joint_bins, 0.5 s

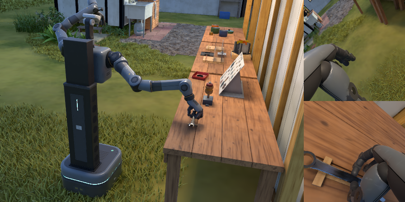R joints -50 49 83 57 49 -75 10, -184 -848 876, 1 17 -99, -13 -98 -17, 3, tips 17 31 108, 25 57 109, 6 45 63, -14 43 56. L joints 98 70 -49 100 85 -99 52, 577 184 1253, 0 0 -100, -100 -1 0, 96, tips 17 13 122, 29 -106 123, 6 -107 125, -18 -107 121. Torso joints 566. Base. Camera -1837 -1078 1719, 87 27 -41, 31 -95 4

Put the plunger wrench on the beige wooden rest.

130 127 126 128 127 130 128 0 128 128 128 128 128 128 128 128 128 128 128 128 128 128 128 128 128 128 128 255 128 128 128 128 128 128 128 128 128 128 128 128 128 128 128 128
